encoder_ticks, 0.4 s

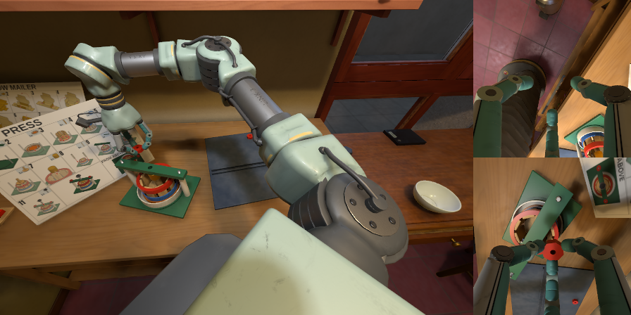R joints 104 26 -102 75 -110 106 -108, 585 -166 200, -1 0 -100, 52 -85 0, 25, tips 0 -20 146, 20 12 146, -16 10 146. L joints 97 54 -84 106 -126 124 20, 473 295 218, 0 0 -100, 98 18 0, 60, tips 0 38 147, 33 -19 147, -33 -19 146. Torso joints 366. Base. Head -49 46. Camera 80 -60 582, 45 -53 -72, -76 -65 0
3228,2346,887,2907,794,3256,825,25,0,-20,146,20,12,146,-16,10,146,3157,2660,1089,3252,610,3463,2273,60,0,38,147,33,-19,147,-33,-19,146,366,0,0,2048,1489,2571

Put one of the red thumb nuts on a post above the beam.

3212,2214,861,2726,829,3234,494,11,0,-8,141,5,3,139,-2,0,138,3157,2660,1089,3252,611,3463,2274,60,0,39,147,33,-19,147,-33,-19,146,366,0,0,2048,1490,2571
